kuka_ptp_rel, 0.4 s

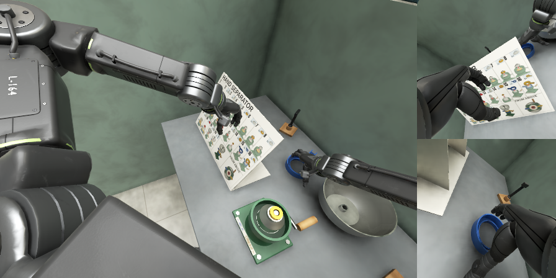R joints 85 34 -121 88 48 -28 59, 573 -125 826, -2 0 -100, 90 45 -1, 81, tips 13 -27 94, 18 105 94, 4 107 93, -10 107 91, -25 103 73. L joints 122 55 -124 131 64 -52 65, 462 150 1043, 0 0 -100, -93 36 0, 46, tips 13 -10 104, 20 -69 106, 5 -69 105, -8 -34 55, -18 -32 50. Torso joints 750. Base. Head 28 50. Camera 122 36 1415, 56 30 -77, 47 -88 0

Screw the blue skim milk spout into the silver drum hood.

R: PTP_REL {A1 -2.90, A2 -4.75, A3 0.15, A4 -13.39, A5 17.98, A6 5.71, A7 -19.70}
R: SET_thumb({thumb_x 0.2, thumb_y -1.7, thumb_z -2.0})
R: SET_index({index_x 0.0, index_y 1.5, index_z -1.6})
R: SET_middle({middle_x 0.0, middle_y -1.2, middle_z 1.2})
L: PTP_REL {A1 -0.17, A2 0.03, A3 -0.07, A4 0.15, A5 -0.41, A6 0.01, A7 0.28}
SET_torso({t1 1.6})
